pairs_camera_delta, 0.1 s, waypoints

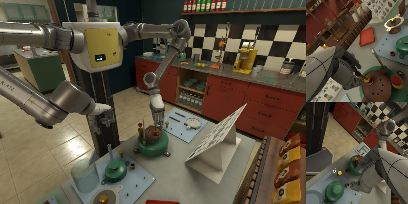R -213 111 621, 0 88 48, 47 -43 77, 21, tips 14 25 134, 16 77 136, 7 47 80, -11 43 71. L 15 106 821, 0 87 49, -36 -45 81, 26, tips 15 -30 134, 26 -72 135, 7 -72 135, -11 -45 65. Base. Camera 700, 0 -88 -48

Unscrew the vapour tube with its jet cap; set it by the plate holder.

R: position x=-1 y=+0 z=-1 rotation rx=+0.2 ry=-0.1 rz=+0.8 grip=+1 thumb thumb_x=+0 thumb_y=+0 thumb_z=+0 index index_x=+0 index_y=+0 index_z=+0 middle middle_x=+0 middle_y=+0 middle_z=+0 ring ring_x=+0 ring_y=+0 ring_z=+0 | L: position x=+1 y=-1 z=+1 rotation rx=-0.5 ry=+12.0 rz=+7.5 grip=+1 thumb thumb_x=+0 thumb_y=+0 thumb_z=+0 index index_x=+0 index_y=-1 index_z=+0 middle middle_x=+0 middle_y=+0 middle_z=+0 ring ring_x=+0 ring_y=+1 ring_z=+5 | base forward=+0 left=+0 turn_left=+0.0
